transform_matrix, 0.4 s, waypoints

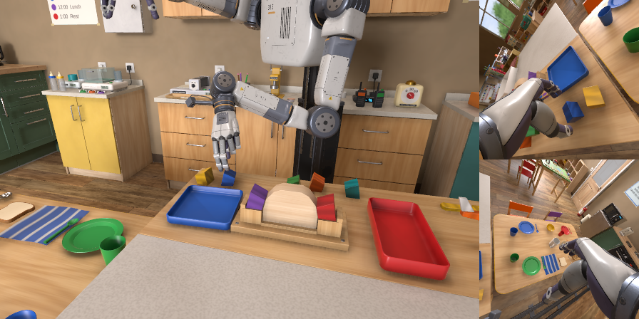R 625 7 458, 0 0 -100, 100 0 0, 96, tips 15 -12 123, 21 106 124, 4 106 125, -13 107 122, -28 104 102. L 456 181 72, -14 11 -98, -61 -79 0, 73, tips 15 -3 124, 24 -90 126, 6 -91 125, -10 -40 66, -22 -39 60. Base. Camera 846 866 400, -50 -78 -38, -84 54 0
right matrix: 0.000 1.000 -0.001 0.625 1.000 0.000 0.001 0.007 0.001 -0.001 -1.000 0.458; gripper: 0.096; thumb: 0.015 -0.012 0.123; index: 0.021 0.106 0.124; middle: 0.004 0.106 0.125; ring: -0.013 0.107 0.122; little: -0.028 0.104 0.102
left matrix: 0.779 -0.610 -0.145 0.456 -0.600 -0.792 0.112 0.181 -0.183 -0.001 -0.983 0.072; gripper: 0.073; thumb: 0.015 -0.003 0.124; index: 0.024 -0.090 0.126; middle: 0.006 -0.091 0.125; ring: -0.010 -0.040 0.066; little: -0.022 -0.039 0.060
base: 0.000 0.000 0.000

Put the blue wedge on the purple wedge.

right matrix: -0.001 1.000 -0.001 0.625 1.000 0.001 0.001 0.007 0.001 -0.001 -1.000 0.458
left matrix: 0.775 -0.616 -0.137 0.452 -0.606 -0.787 0.111 0.184 -0.176 -0.003 -0.984 0.031; gripper: 0.058; thumb: 0.015 -0.011 0.124; index: 0.024 -0.083 0.125; middle: 0.006 -0.083 0.125; ring: -0.010 -0.041 0.065; little: -0.021 -0.039 0.060
